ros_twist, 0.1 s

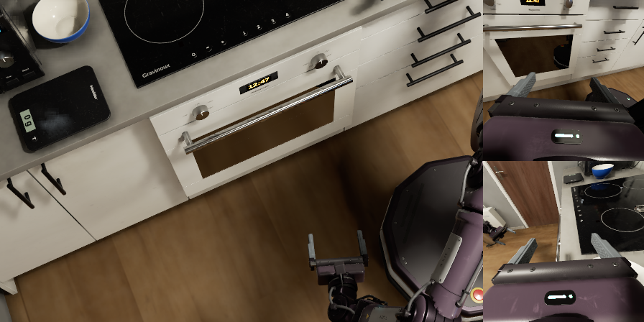R 457 -263 1023, 61 70 -37, 73 -68 -8, 110. L 349 300 743, 40 -85 -33, -91 -42 -2, 110. Camera 229 803 2500, 22 -32 -92, -93 -36 -9

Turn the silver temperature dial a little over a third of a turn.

right_twist: {linear: {x: 0.000, y: 0.000, z: 0.000}, angular: {x: 0.00, y: 0.00, z: 0.00}}
right_gripper: {position: 0.110}
left_twist: {linear: {x: 0.003, y: 0.001, z: -0.057}, angular: {x: 0.00, y: 0.00, z: 0.00}}
left_gripper: {position: 0.110}
